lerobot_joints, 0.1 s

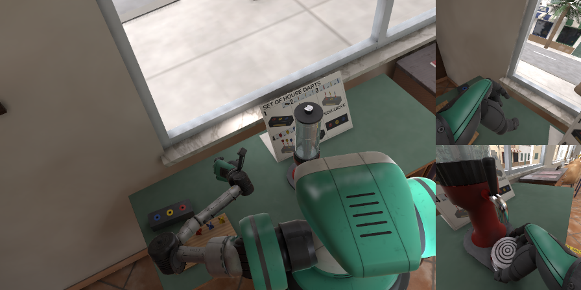R joints 0 12 -40 77 -48 -48 138, 447 -101 814, 53 36 -77, 57 -82 1, 58, tips 15 0 125, 15 100 126, 6 44 64, -10 42 56, -22 41 51. L joints 39 62 -63 127 2 -79 149, 497 226 1125, 69 -33 -65, -43 -90 0, 31, tips 15 -15 124, 15 -78 125, 6 -44 74, -10 -40 66, -21 -39 59. Torso joints 460. Base. Camera -353 234 2325, 61 1 -79, -17 -97 -15
{"right_j1.pos": 0.1, "right_j2.pos": 12.2, "right_j3.pos": -39.5, "right_j4.pos": 76.9, "right_j5.pos": -47.6, "right_j6.pos": -47.7, "right_j7.pos": 138.0, "right_grip.pos": 60, "right_thumb_x.pos": 15.5, "right_thumb_y.pos": -0.4, "right_thumb_z.pos": 124.6, "right_index_x.pos": 15.4, "right_index_y.pos": 99.9, "right_index_z.pos": 125.6, "right_middle_x.pos": 6.2, "right_middle_y.pos": 44.5, "right_middle_z.pos": 63.8, "right_ring_x.pos": -9.9, "right_ring_y.pos": 42.2, "right_ring_z.pos": 56.5, "right_little_x.pos": -21.7, "right_little_y.pos": 40.8, "right_little_z.pos": 51.2, "left_j1.pos": 38.6, "left_j2.pos": 62.1, "left_j3.pos": -62.6, "left_j4.pos": 126.5, "left_j5.pos": 1.8, "left_j6.pos": -79.0, "left_j7.pos": 149.2, "left_grip.pos": 32, "left_thumb_x.pos": 14.6, "left_thumb_y.pos": -15.3, "left_thumb_z.pos": 124.3, "left_index_x.pos": 14.8, "left_index_y.pos": -77.9, "left_index_z.pos": 125.5, "left_middle_x.pos": 6.4, "left_middle_y.pos": -43.7, "left_middle_z.pos": 73.8, "left_ring_x.pos": -9.8, "left_ring_y.pos": -40.3, "left_ring_z.pos": 65.8, "left_little_x.pos": -21.5, "left_little_y.pos": -38.7, "left_little_z.pos": 59.3, "t1.pos": 460.4, "forward.pos": 0.0, "left.pos": 0.0, "turn_left.pos": 0.0}

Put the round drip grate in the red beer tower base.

{"right_j1.pos": 0.1, "right_j2.pos": 12.1, "right_j3.pos": -39.6, "right_j4.pos": 76.7, "right_j5.pos": -47.7, "right_j6.pos": -47.6, "right_j7.pos": 138.1, "right_grip.pos": 67, "right_thumb_x.pos": 15.5, "right_thumb_y.pos": -7.4, "right_thumb_z.pos": 124.5, "right_index_x.pos": 15.5, "right_index_y.pos": 102.0, "right_index_z.pos": 125.3, "right_middle_x.pos": 6.2, "right_middle_y.pos": 43.9, "right_middle_z.pos": 69.8, "right_ring_x.pos": -9.9, "right_ring_y.pos": 40.8, "right_ring_z.pos": 61.5, "right_little_x.pos": -21.7, "right_little_y.pos": 39.2, "right_little_z.pos": 55.8, "left_j1.pos": 38.6, "left_j2.pos": 62.1, "left_j3.pos": -62.6, "left_j4.pos": 126.5, "left_j5.pos": 1.8, "left_j6.pos": -79.0, "left_j7.pos": 149.2, "left_grip.pos": 32, "left_thumb_x.pos": 14.5, "left_thumb_y.pos": -14.6, "left_thumb_z.pos": 124.5, "left_index_x.pos": 14.8, "left_index_y.pos": -78.0, "left_index_z.pos": 125.5, "left_middle_x.pos": 6.4, "left_middle_y.pos": -43.7, "left_middle_z.pos": 73.9, "left_ring_x.pos": -9.9, "left_ring_y.pos": -40.1, "left_ring_z.pos": 65.4, "left_little_x.pos": -21.5, "left_little_y.pos": -38.7, "left_little_z.pos": 59.8, "t1.pos": 460.4, "forward.pos": 0.0, "left.pos": -0.1, "turn_left.pos": 0.0}
